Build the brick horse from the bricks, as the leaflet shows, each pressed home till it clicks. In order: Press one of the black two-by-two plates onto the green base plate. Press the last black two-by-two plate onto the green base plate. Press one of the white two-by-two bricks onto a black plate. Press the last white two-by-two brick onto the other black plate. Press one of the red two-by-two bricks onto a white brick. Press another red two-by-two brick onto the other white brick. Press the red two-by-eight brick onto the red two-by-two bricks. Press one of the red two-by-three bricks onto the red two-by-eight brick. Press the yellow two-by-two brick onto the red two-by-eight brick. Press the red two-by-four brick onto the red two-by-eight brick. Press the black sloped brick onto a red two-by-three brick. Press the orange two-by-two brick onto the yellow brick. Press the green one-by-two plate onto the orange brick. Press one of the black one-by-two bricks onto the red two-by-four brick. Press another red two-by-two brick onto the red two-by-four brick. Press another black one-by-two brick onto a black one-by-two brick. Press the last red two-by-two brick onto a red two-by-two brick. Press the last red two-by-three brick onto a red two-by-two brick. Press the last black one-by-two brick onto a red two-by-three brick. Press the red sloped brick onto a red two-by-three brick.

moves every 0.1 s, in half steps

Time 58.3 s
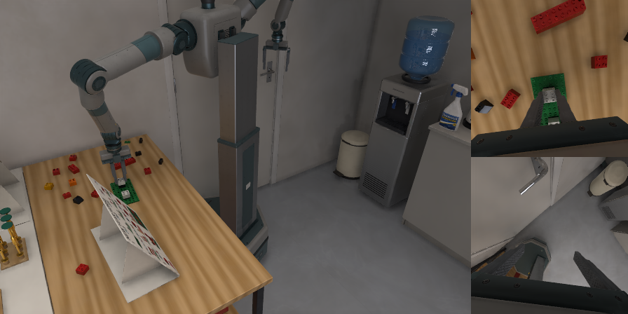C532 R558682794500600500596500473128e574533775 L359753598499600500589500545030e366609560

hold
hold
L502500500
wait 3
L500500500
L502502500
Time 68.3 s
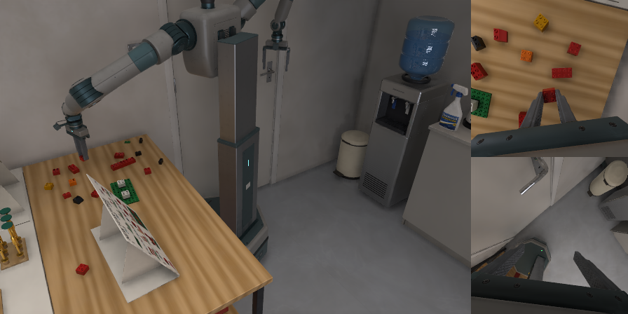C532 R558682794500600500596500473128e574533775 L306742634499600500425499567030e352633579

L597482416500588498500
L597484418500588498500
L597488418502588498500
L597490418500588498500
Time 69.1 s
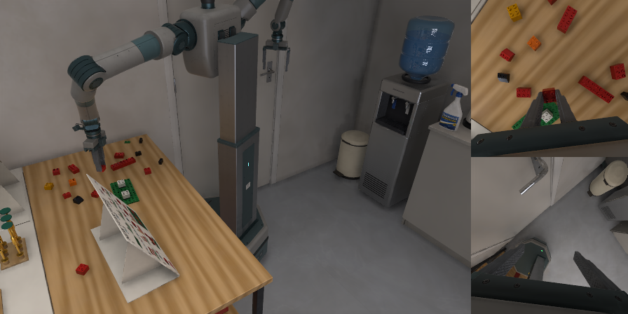C532 R558682794500600500596500473128e574533775 L338739605499600500519500598030e364607561

L597504418500588498500
L595508418500588498500
L595508418500588498500
L595510418500586498500
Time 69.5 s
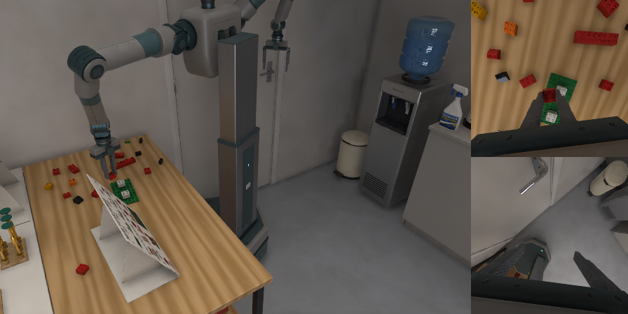C532 R558682794500600500596500473128e574533775 L351741593499600500560500580030e368598558

L593512422500578498500
L588514427500568500500
L575516439500546500500
L559520451500526498500
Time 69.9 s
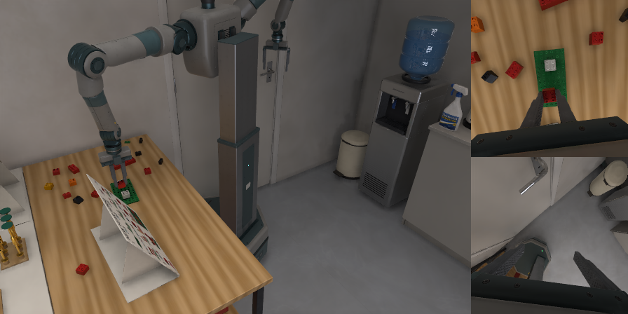C532 R558682794500600500596500473128e574533775 L367744579499600500588500548030e369594557

L539520469500512498500
L520520483
hold
L502506500
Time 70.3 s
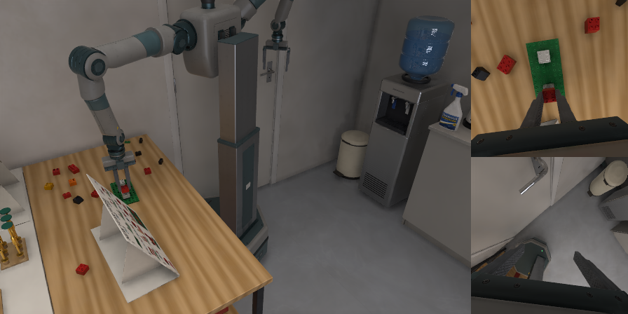C532 R558681794500600500596500473128e574533775 L371747576500600500589500545030e369596557

hold
hold
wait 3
L498500502
hold
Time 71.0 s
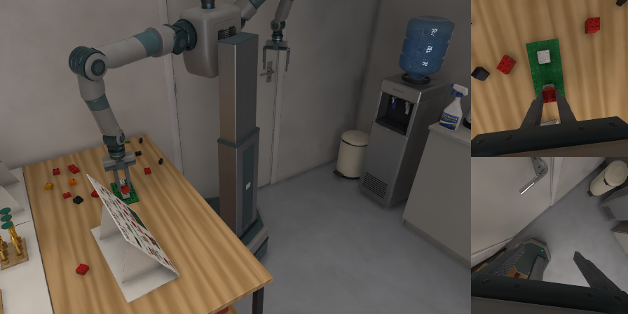C532 R558682794500600500596500473128e574533775 L371747576500600500589500545030e369597557

hold
hold
L500504504500500502500
L499508506
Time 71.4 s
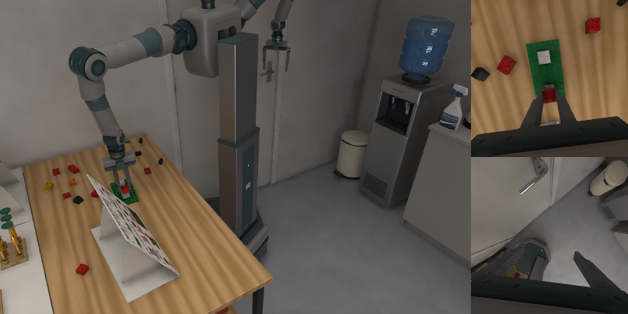C532 R558682794500600500596500473128e574533775 L371747576500600500589500545030e369597557

L499508506
L498506502498500500500
hold
hold
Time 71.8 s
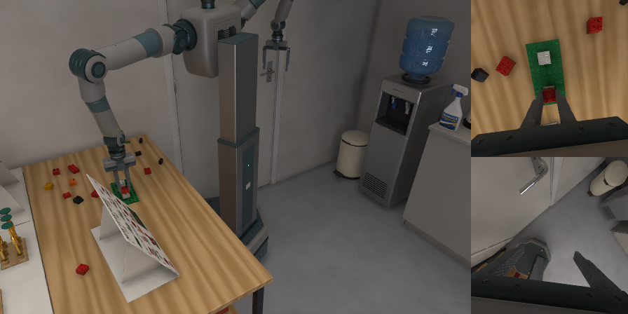C532 R558682794500600500596500473128e574533775 L370749577500600500589501545030e369599557

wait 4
L502500500
L502502500
L502504500
L500506500
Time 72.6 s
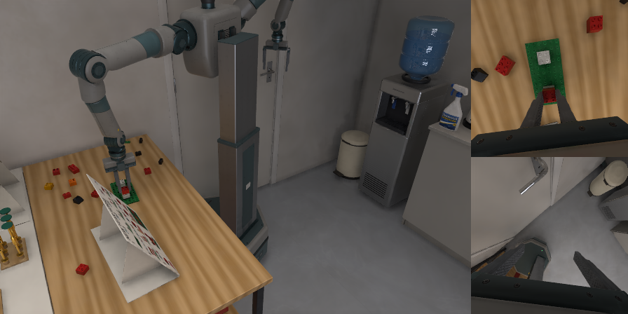C532 R558682794500600500596500473128e574533775 L370749576500600500589501545030e369599557

L500508500
L500514500
L500520500
L500520500
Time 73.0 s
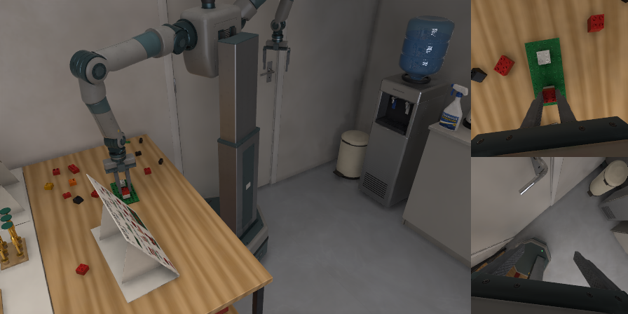C532 R559682794499600500596501473128e574533775 L370750576499600500589501545030e369600557

hold
L500508502
L500502502
L500500502
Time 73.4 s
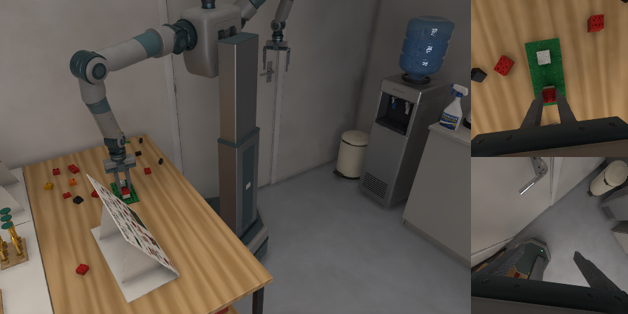C532 R558682794499600500596501473128e574533775 L370750576500600500589501545030e369600557

hold
hold
hold
L500500500500500500514
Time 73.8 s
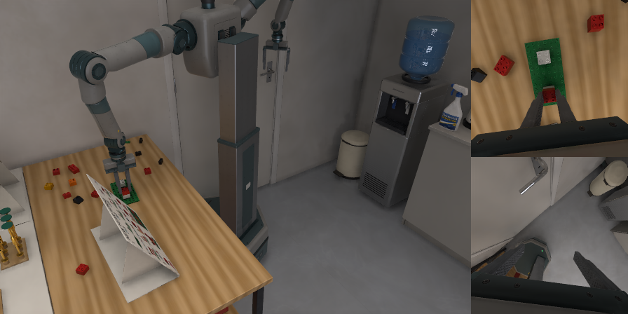C532 R558682794500600500596500473128e574533775 L370750576500600500589501545030e369600557

L500500500500500500513
hold
hold
L500494502
L498472502
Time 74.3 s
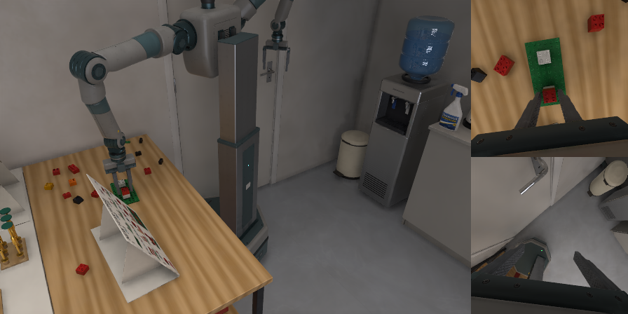C532 R558681794500600500596500473128e574533775 L370750576500600500589500545043e369600557

L493450505
L475446513500506500500
L454454524500514500500
L426470537500528500500
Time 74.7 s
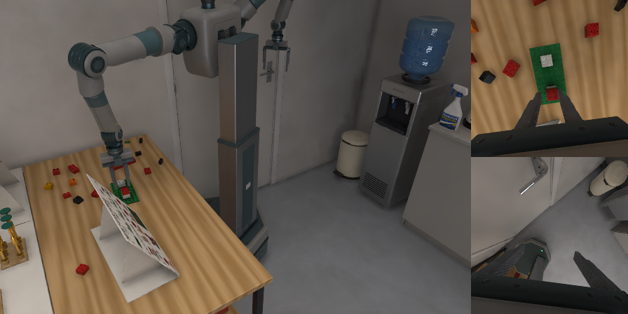C532 R558682794500600500596500473128e574533775 L367743578499600500591501542043e369593557

L403480548500542500511
L388486558500554500500
L380490561500560498500
L377492563500562498500
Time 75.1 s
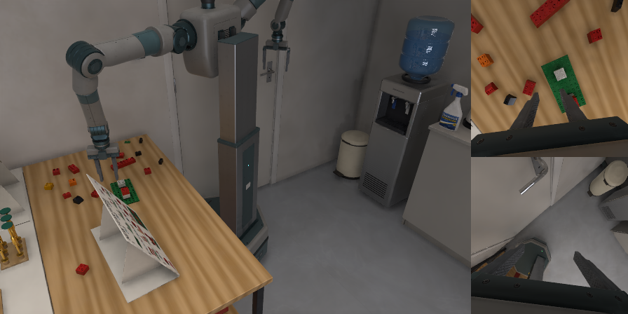C532 R558681794500600500596500473128e574533775 L349740587499600500599501516054e367594559

L377494563500562500500
L377498563500562500500
L377500563500562500500
L376504561500562500500
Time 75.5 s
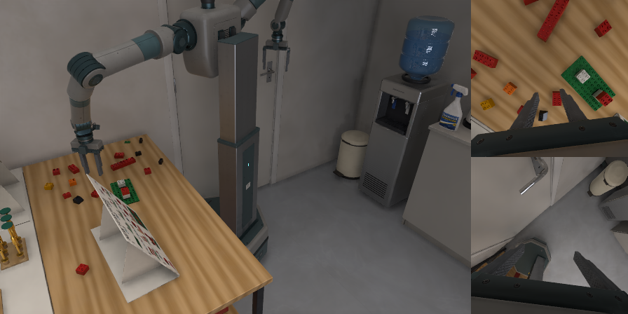C532 R558682794500600500596500473128e574533775 L329740597500600500598500481054e365605560

L376508561500562500500e477594531
L376514561500562502500e467596544
L377518563500560502500e460598557
L378520561500560502500
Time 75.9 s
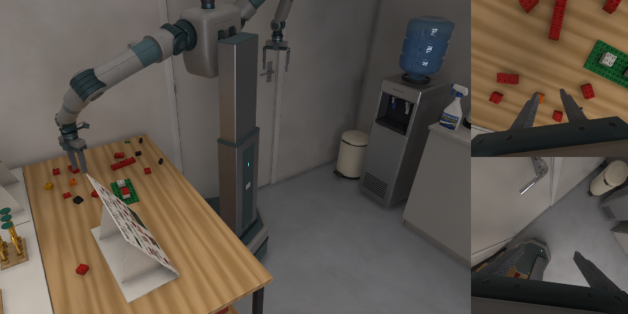C532 R558681794500600500596500473128e574533775 L308742608500600500585500447054e360622567

L378524561500560502500
L380526561498560502500
L380530561498560502500
L384532556498556502500
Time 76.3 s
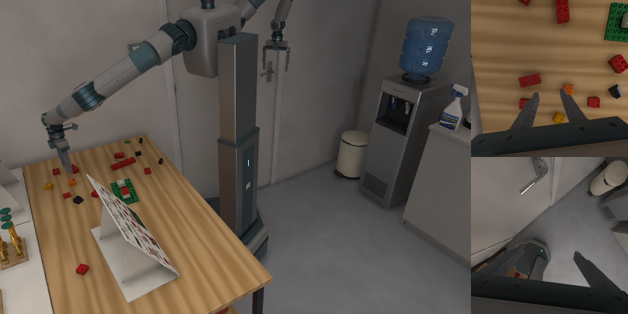C532 R558681794500600500596500473128e574533775 L287746618501600501562500421054e352638582

L392530553498550502500
L408526543498534502500
L431520532498520502500
L458512517
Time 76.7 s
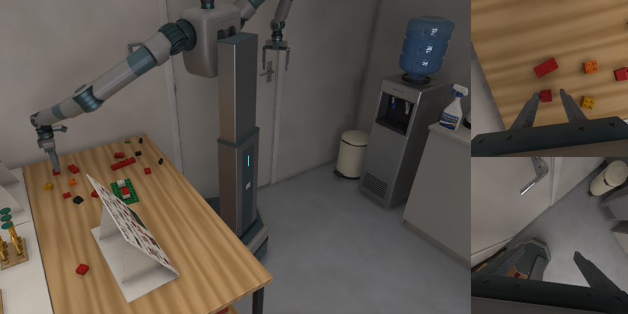C532 R558682794500600500596500473128e574533775 L271751627501600501542500409054e343647602

hold
hold
hold
L502498498498500502500
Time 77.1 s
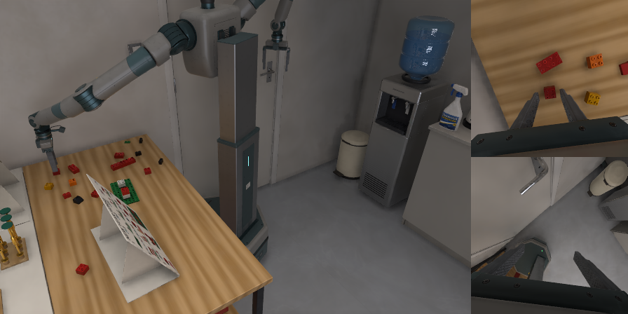C532 R558682794500600500596500473128e574533775 L268752628500600500541500409054e342648606

hold
hold
hold
L500516498
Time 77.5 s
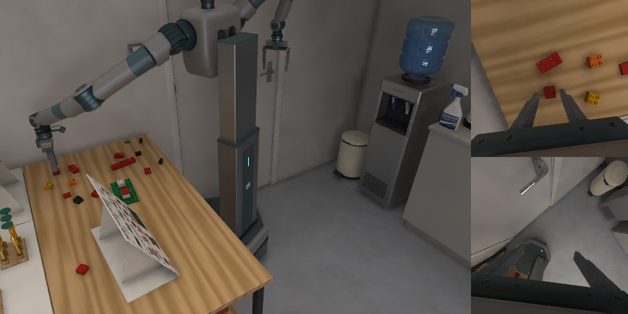C532 R558682794500600500596500473128e574533775 L268752628500600500541500409054e342648606

L500532496
L500536498
L500526498
L500512498
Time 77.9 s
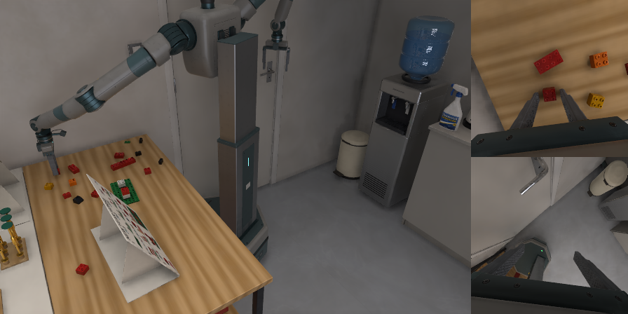C532 R558682794500600500596500473128e574533775 L268757627500600500541500409054e342651610

L502504500
hold
hold
hold
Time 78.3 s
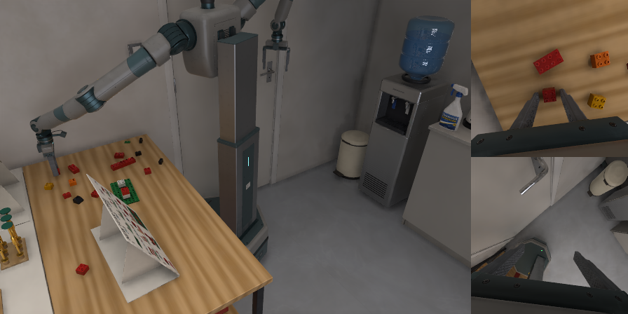C532 R558682794500600500596500473128e574533775 L268758627500600500541500409054e342651611

hold
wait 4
L502496498500498500460
L502498498500498500460
L502498498500500500460
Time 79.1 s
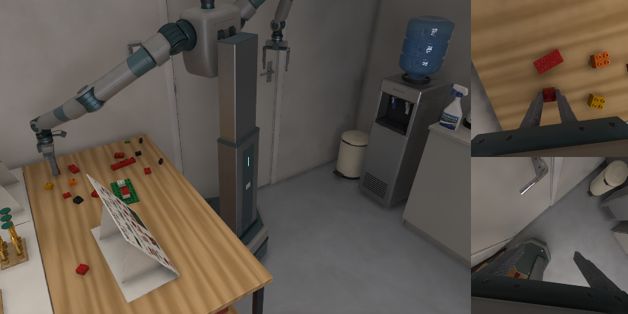C532 R558682794500600500596500473128e574533775 L268758627500600500542500409032e342651611

L502498500500500500490
L504484500500500500490
L508458499500500500490
L523442491500494500500
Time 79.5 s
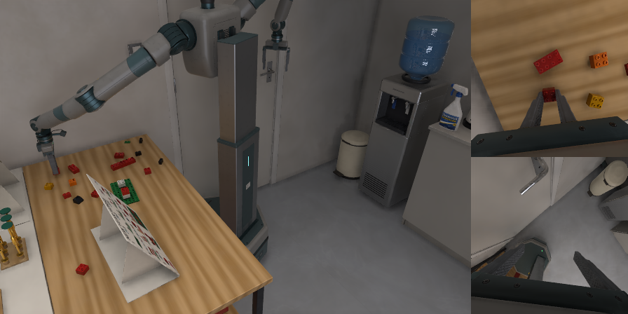C532 R558682794500600500596500473128e574533775 L268756627500600499542500409030e342650608

L546440484502484500500
L578450475502468500500
L605456467502450500500
L625460463502438500500
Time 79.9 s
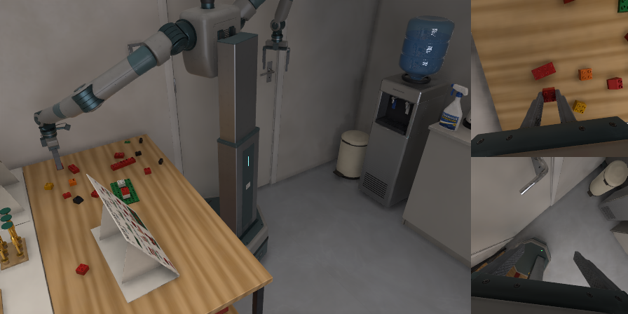C532 R558682794500600500596500473128e574533775 L278747624499600499555500417030e348642590

L634460460502430498500
L640464459502426498500
L640468459504424498500
L642474459504424498500
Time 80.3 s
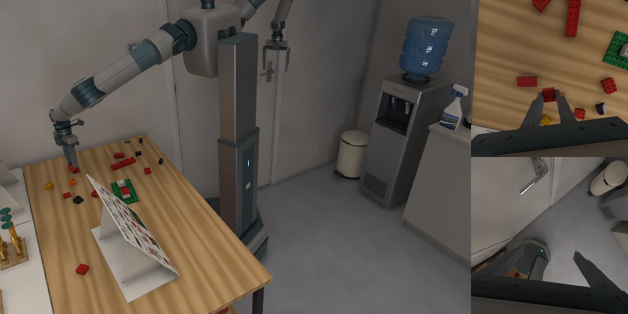C532 R558681794500600500596500473128e574533775 L300741616498600499584501446030e357628572

L642478459502424498500
L642484459502424498500
L642490457502424498500
L642494457502424498500
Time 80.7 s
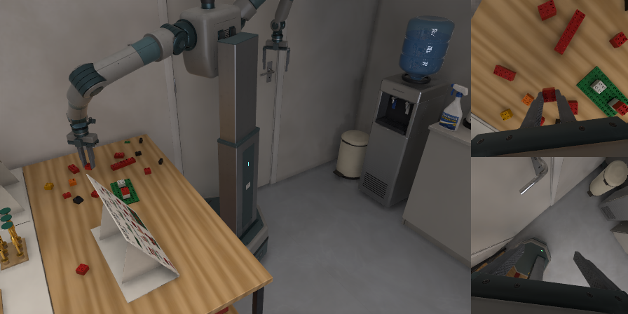C532 R558682794500600500596500473128e574533775 L321739610498600499598501482030e363612562

L642498457502424498500
L640502459502426498500
L634506462502430500500
L619510466502444500500
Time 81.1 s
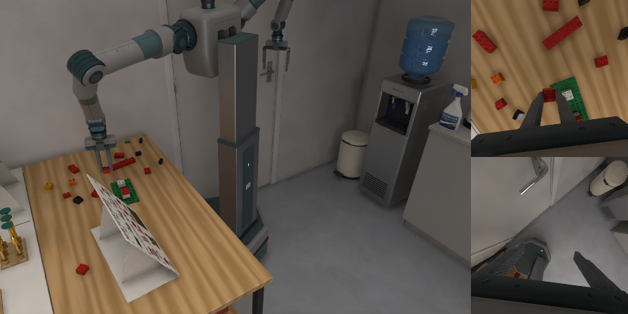C532 R558682794500600500596500473128e574533775 L347739601499600500596501530030e366601559

L595514473502462498500
L564518482500480498500
L535520490
L514516496
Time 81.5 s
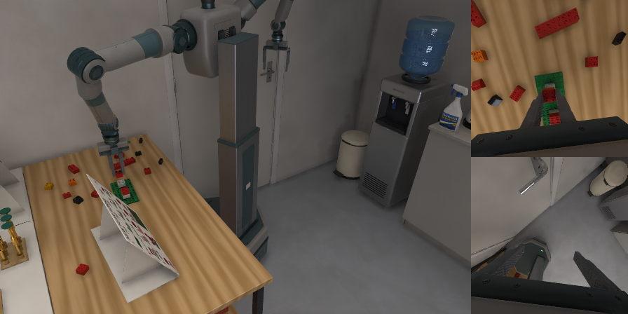C532 R558682794500600500596500473128e574533775 L359742597500600500589500545030e367599559

hold
hold
hold
hold
L500520502500498500500
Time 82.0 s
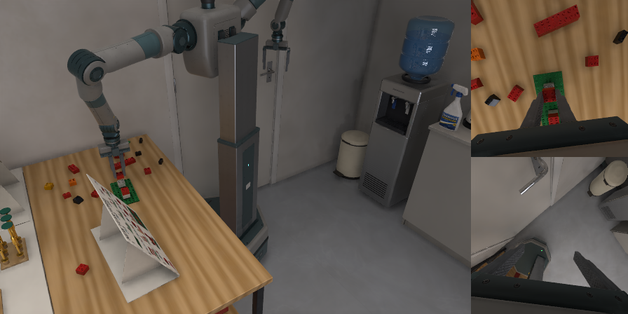C532 R558682794500600500596500473128e574533775 L360743597500600500589500545030e367601559

L498536502
L500536502
L500522502
hold
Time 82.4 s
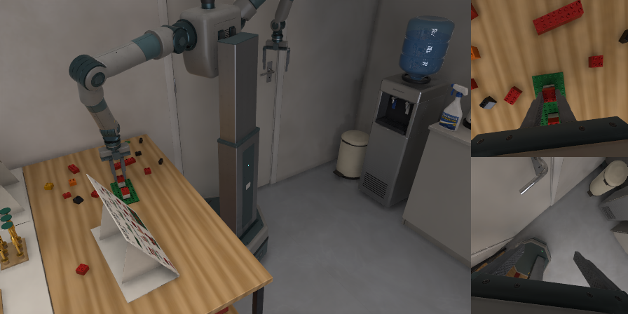C532 R558681794500600500596500473128e574533775 L360748597500600500589500546030e367606559

hold
hold
hold
hold
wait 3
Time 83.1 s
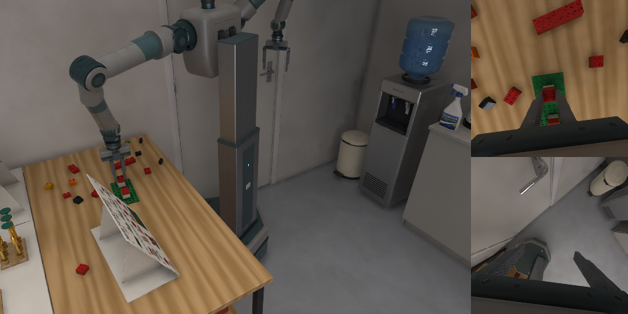C532 R558682794500600500596500473128e574533775 L360749598500600500589500546030e367606559

L498500500
hold
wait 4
L500500502
L500502502
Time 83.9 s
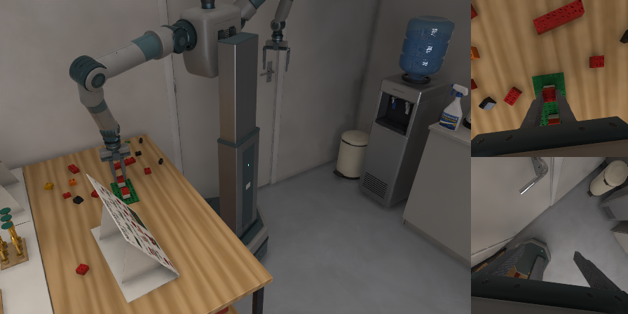C532 R558682794500600500596500473128e574533775 L359749598500600500589500546030e367606559

L500506500
L500508500
L500516500
L500522500
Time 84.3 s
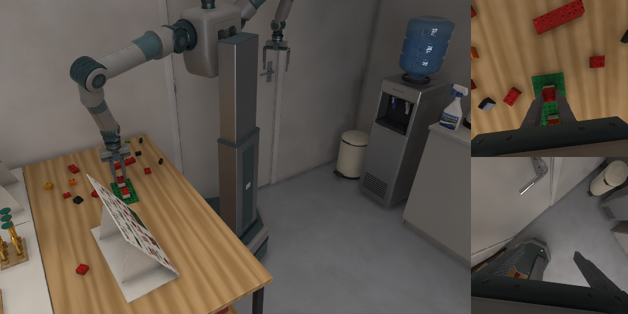C532 R558682794500600500596500473128e574533775 L359750598500600500589500546030e367607559

L500522500
L500516500
L500510500
L500502500
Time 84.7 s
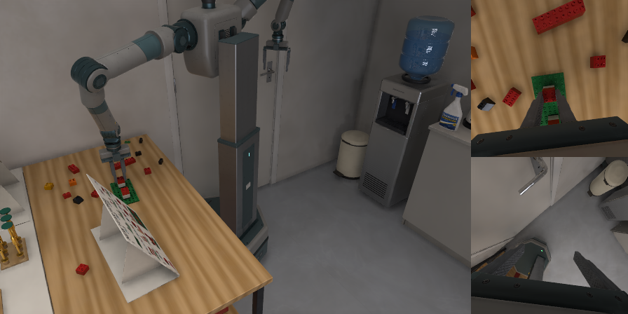C532 R559682794499600500596501473128e574533775 L359750598500600500589500546030e367608559

hold
hold
hold
hold
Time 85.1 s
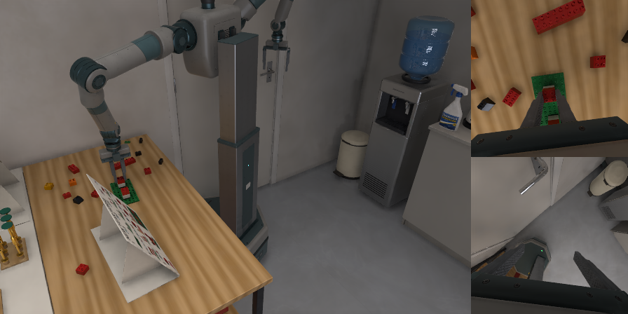C532 R558682794500600500596500473128e574533775 L359750598500600500589500546030e367608559

L500498500
hold
hold
hold
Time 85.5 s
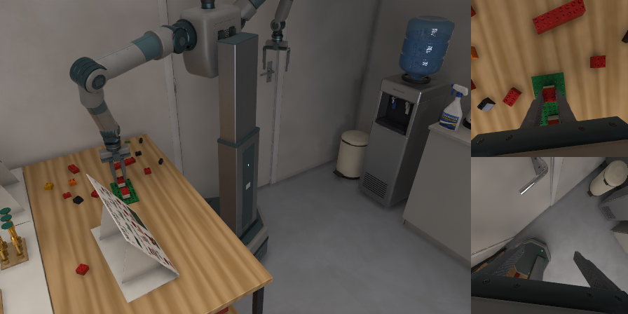C532 R558681794500600500596500473128e574533775 L359750598500600500589500546030e367608559

L500498502500500500515
L502498502500500500513
hold
L500500500
L500492500
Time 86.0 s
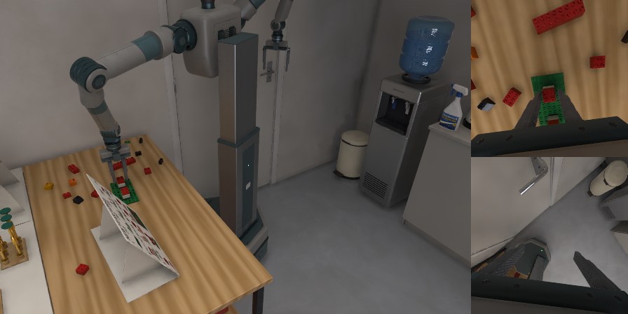C532 R558682794500600500596500473128e574533775 L359750598500600500589500546043e367608559

L500470502500502500500
L497452510500506500500
L495452525500514500500
L491466543500528500500
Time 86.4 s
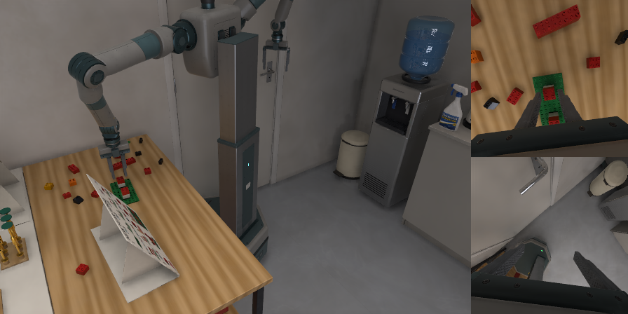C532 R558681794500600500596500473128e574533775 L359744599500600500590500543043e366603559

L485484564500548500500
L481496579500566500511
L479506591500578500500
L477510595500582500500
